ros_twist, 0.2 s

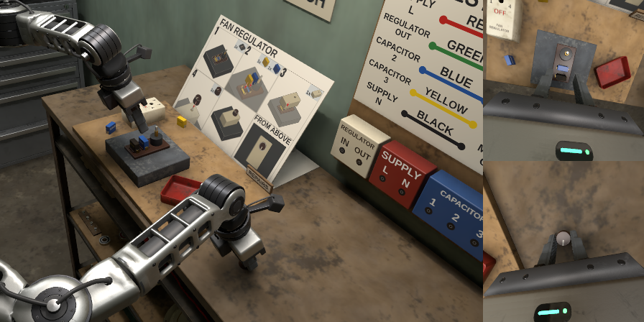R 612 -346 28, 38 1 -93, 4 -100 0, 27. L 529 17 138, 35 5 -94, 14 -99 0, 40. Camera 236 -784 707, 47 63 -61, 85 -51 13

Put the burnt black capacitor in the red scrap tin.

right_twist: {linear: {x: 0.000, y: 0.000, z: 0.000}, angular: {x: 0.00, y: 0.00, z: 0.00}}
right_gripper: {position: 0.017}
left_twist: {linear: {x: 0.004, y: -0.002, z: -0.003}, angular: {x: 0.00, y: 0.00, z: 0.00}}
left_gripper: {position: 0.040}
